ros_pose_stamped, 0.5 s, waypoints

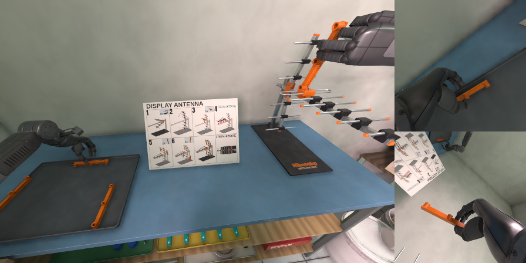R 556 -227 480, 97 23 0, -23 97 1, 8, tips 15 36 124, 24 59 125, 6 59 125, -10 42 56, -22 41 52. L 528 592 48, -12 -10 -99, -96 -25 14, 34, tips 15 -22 124, 24 -71 125, 6 -71 125, -10 -41 66, -22 -39 60. Base. Head 9 29. Camera 144 15 516, 80 13 -58, 15 -99 -2
right_pose: {position: {x: 0.5563, y: -0.2265, z: 0.4797}, orientation: {x: -0.079, y: 0.703, z: 0.083, w: 0.702}}
right_gripper: {position: 0.0082}
right_thumb: {thumb_x: 0.0149, thumb_y: 0.0359, thumb_z: 0.1238}
right_index: {index_x: 0.0241, index_y: 0.0589, index_z: 0.1248}
right_middle: {middle_x: 0.0060, middle_y: 0.0592, middle_z: 0.1246}
right_ring: {ring_x: -0.0104, ring_y: 0.0420, ring_z: 0.0564}
right_little: {little_x: -0.0217, little_y: 0.0415, little_z: 0.0515}
left_pose: {position: {x: 0.5275, y: 0.5924, z: 0.0478}, orientation: {x: 0.790, y: -0.608, z: -0.017, w: 0.074}}
left_gripper: {position: 0.0344}
left_thumb: {thumb_x: 0.0153, thumb_y: -0.0219, thumb_z: 0.1244}
left_index: {index_x: 0.0241, index_y: -0.0714, index_z: 0.1250}
left_middle: {middle_x: 0.0064, middle_y: -0.0714, middle_z: 0.1252}
left_ring: {ring_x: -0.0100, ring_y: -0.0405, ring_z: 0.0657}
left_little: {little_x: -0.0216, little_y: -0.0393, little_z: 0.0597}
base: {forward: 0.0000, left: 0.0000, turn_left: 0.000}
head: {pan: 0.151, tilt: 0.500}

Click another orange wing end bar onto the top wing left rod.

right_pose: {position: {x: 0.5565, y: -0.2266, z: 0.4795}, orientation: {x: -0.078, y: 0.703, z: 0.083, w: 0.702}}
right_gripper: {position: 0.0000}
right_thumb: {thumb_x: 0.0171, thumb_y: 0.0507, thumb_z: 0.1186}
right_index: {index_x: 0.0227, index_y: 0.0516, index_z: 0.1224}
right_middle: {middle_x: 0.0063, middle_y: 0.0526, middle_z: 0.1213}
right_ring: {ring_x: -0.0106, ring_y: 0.0423, ring_z: 0.0561}
right_little: {little_x: -0.0212, little_y: 0.0413, little_z: 0.0521}
left_pose: {position: {x: 0.5033, y: 0.5903, z: 0.0316}, orientation: {x: 0.790, y: -0.608, z: -0.020, w: 0.071}}
left_thumb: {thumb_x: 0.0154, thumb_y: -0.0219, thumb_z: 0.1244}
left_index: {index_x: 0.0240, index_y: -0.0707, index_z: 0.1250}
left_middle: {middle_x: 0.0063, middle_y: -0.0708, middle_z: 0.1250}
left_ring: {ring_x: -0.0101, ring_y: -0.0406, ring_z: 0.0653}
left_little: {little_x: -0.0210, little_y: -0.0394, little_z: 0.0588}
base: {forward: 0.0001, left: 0.0000, turn_left: 0.000}
head: {pan: 0.149, tilt: 0.498}
